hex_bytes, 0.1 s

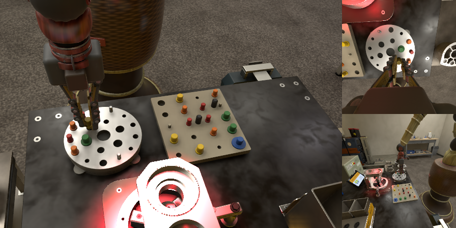R -138 480 384, 0 100 0, -97 0 -25, 12. Base. Camera 547, 6 76 65, 100 -8 0

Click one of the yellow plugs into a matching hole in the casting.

7FF7FC821800800800FFF800800800
